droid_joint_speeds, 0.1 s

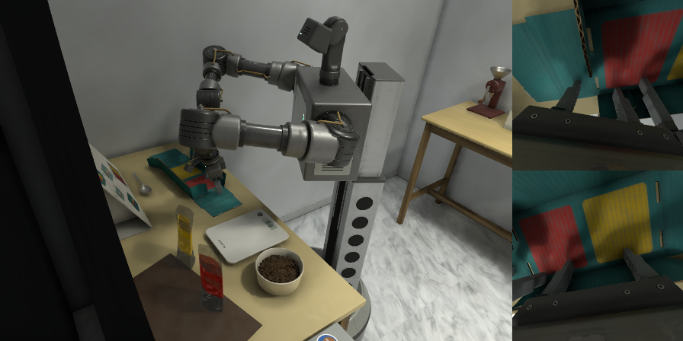R joints 99 18 -111 114 -63 -11 -31, 489 -94 17, 19 13 -97, 57 -82 0, 90. L joints 101 8 -112 109 -57 11 25, 417 19 23, -15 -17 -97, 27 -96 12, 58. Torso joints 640. Base. Camera 341 1148 808, -5 -84 -54, -100 4 3

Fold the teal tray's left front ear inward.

[0.00, 0.02, 0.00, 0.01, 0.01, -0.01, -0.01, 0.18, 0.00, -0.02, 0.00, -0.01, -0.01, 0.00, 0.01, 0.45, 0.000, 0.000, 0.000, 0.00]
